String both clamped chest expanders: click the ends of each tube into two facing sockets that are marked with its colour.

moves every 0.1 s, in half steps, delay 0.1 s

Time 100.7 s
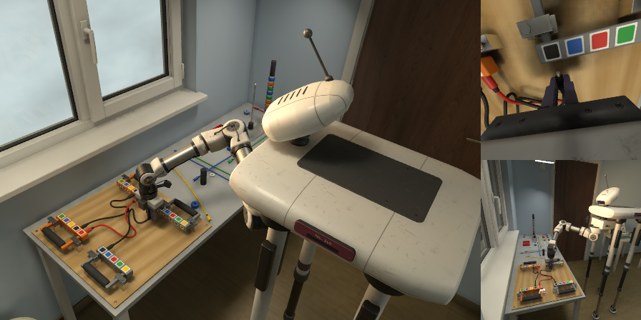C537 R433781514501600501581500441012e512691543

hold
R500500500
hold
hold
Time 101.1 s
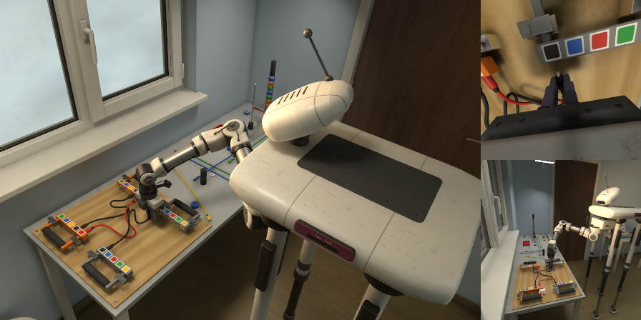C537 R433781514501600501581500441012e512691543

hold
R506504510
R514508520500502502500
R515508524
R514504520
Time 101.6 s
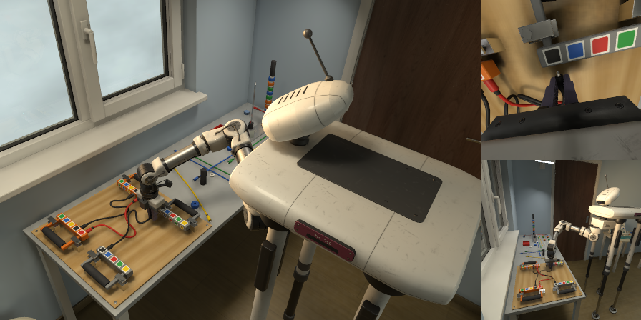C537 R435782516501600501580500441012e513691543

R513502522500500498500
R516500526503500497500
R521502534505500495500
R524502538507502496500
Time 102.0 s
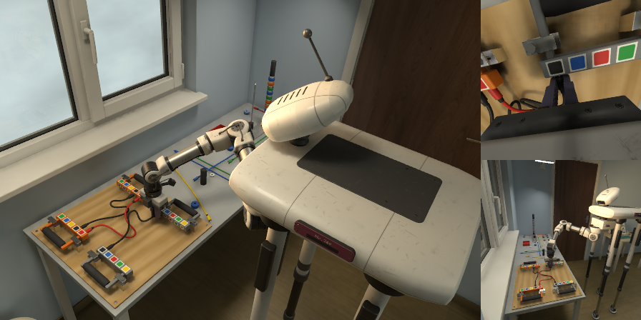C537 R437782519501600500581500441012e517691544

R521502534
R517502531
R511502521505502497500
R506500512503502497500
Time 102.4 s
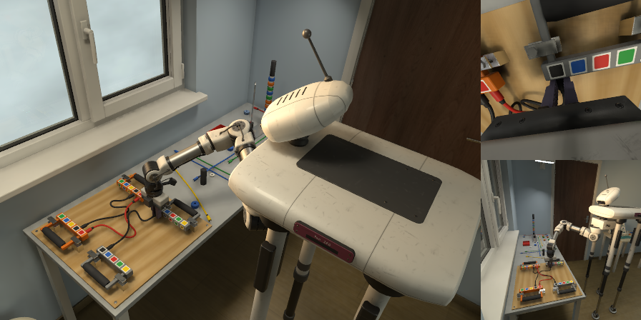C537 R437782520500600501581500441012e517691544

R501500502502502499500
R497500495
R497500495500500500500
hold
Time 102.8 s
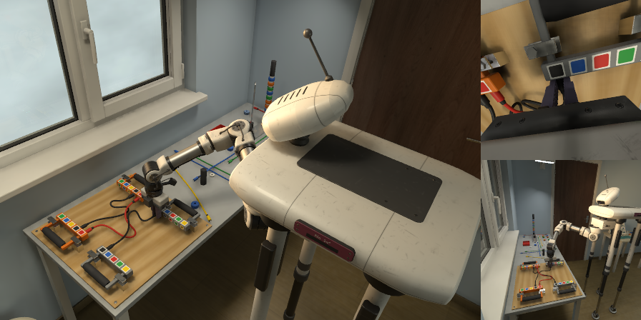C537 R437782520501600501580500440012e517691544

hold
R499500498500500500510
R497500497500500500509
R497500495
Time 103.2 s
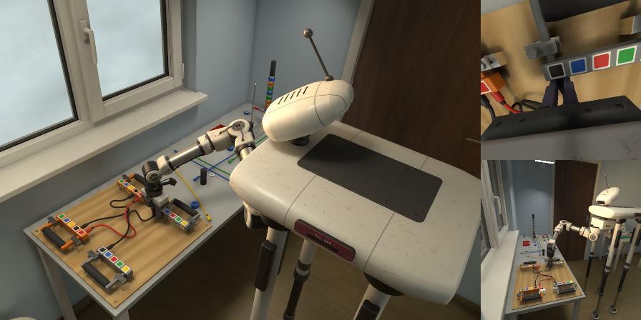C537 R437782520501600501580500440012e516691544

hold
hold
hold
hold
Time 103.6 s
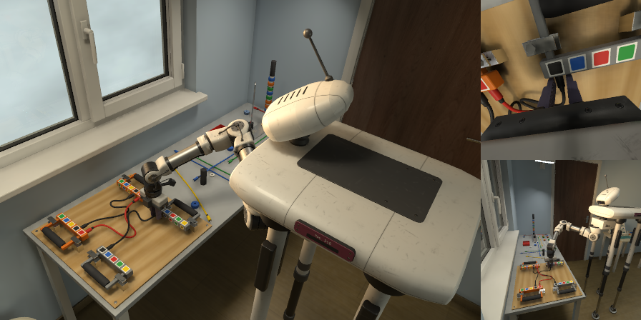C537 R437782519501600501580500440021e516691544

hold
R500480500
R500456500500500500503
R498422500
R505404503
R532410522e554458498
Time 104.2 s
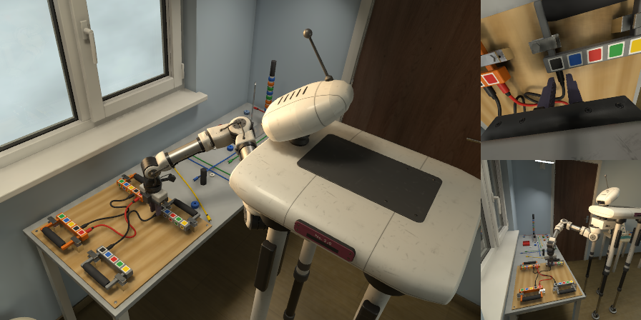C537 R436772519501600501580500440024e519683543

R563434546498500500500e586468502
R588462564e606480502
R597478570
R600488573498502500500
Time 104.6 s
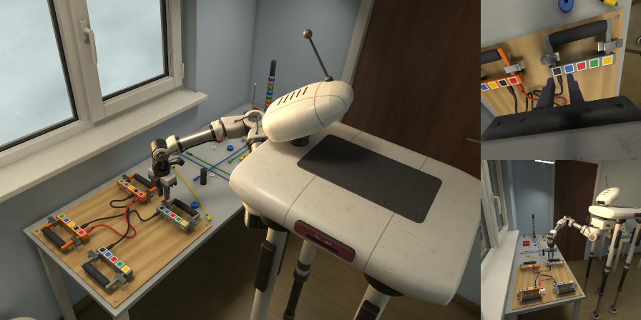C537 R450760529500600501580500440024e538678543

R602488573
R599488570
R594490565
R574492552
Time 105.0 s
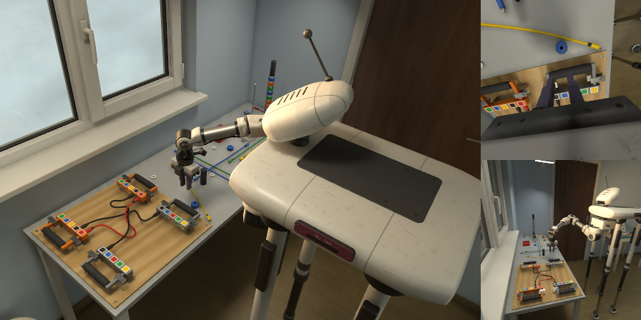C537 R469757543500600500580500440024e559677539

R551496537500500500500
R524498520
R508500508
hold
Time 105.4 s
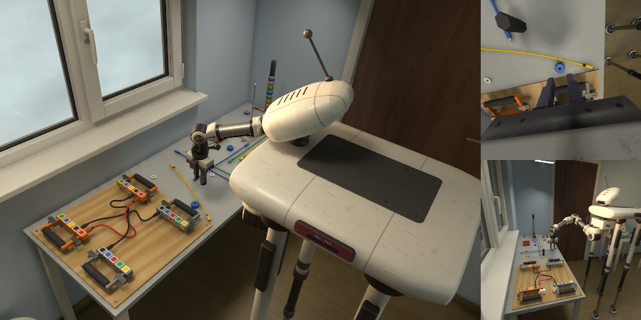C537 R478756549500600500580500440024e565677537

hold
B502498500
B509491500
B519481500
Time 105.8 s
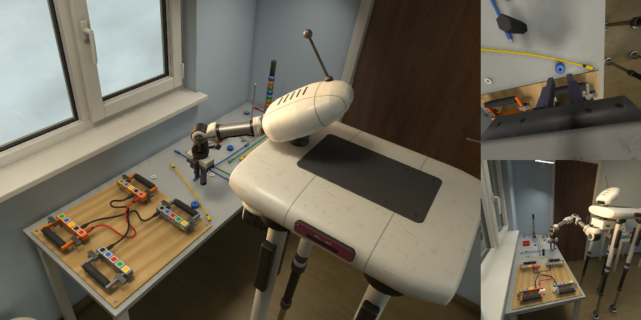C537 R478756550500600500580500440024e565677537

B528471501
B534465501
B537463501
B535465501
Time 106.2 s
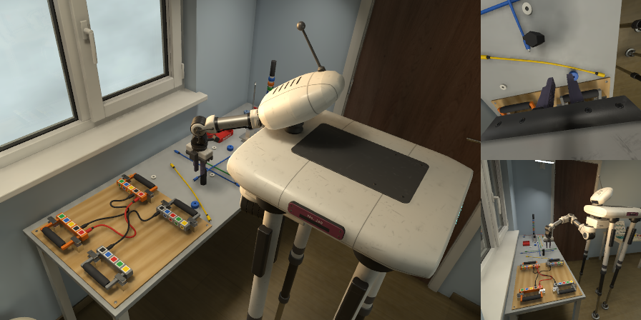C537 R476756566500600500580500440024e563677551

B530470501
B522478501
B512489501
hold
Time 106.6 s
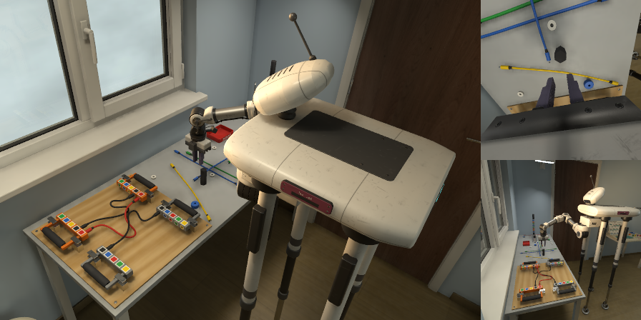C537 R473757582500600500580500440024e559677570

hold
hold
hold
hold
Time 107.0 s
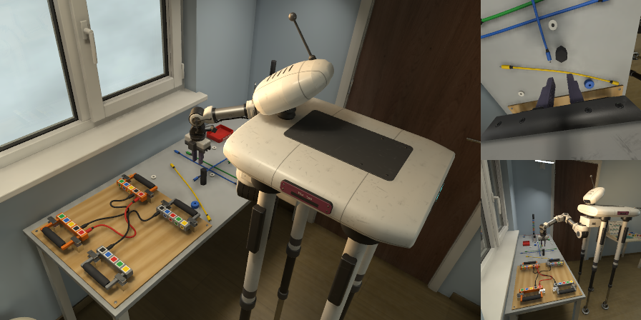C537 R473756581500600500580500440024e559677569

hold
R512508517
R528518539
R550530567
R564538585
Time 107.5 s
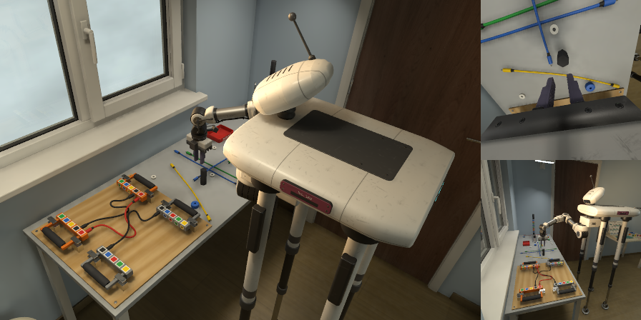C537 R476759586500600500580500440024e563679569

R573544599
R575546602
R577546602
R577546602
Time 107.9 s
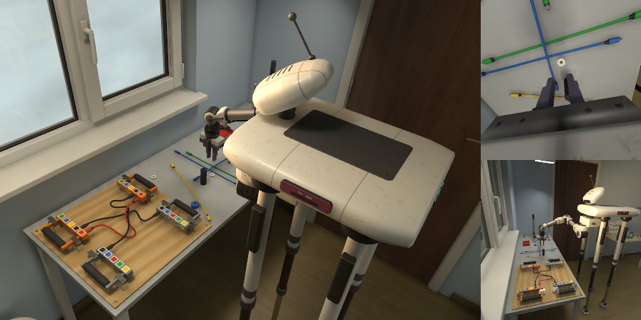C537 R490767606500600500580500440024e569686568

R575546602
R570542596
R556534577
R539524554
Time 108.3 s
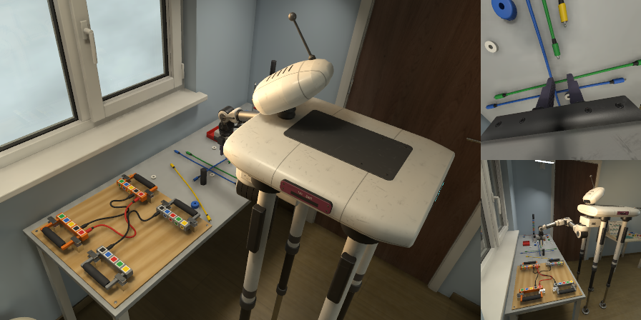C537 R505776626500600500580500440024e571694569

R518512527
R506504510
hold
R500498500
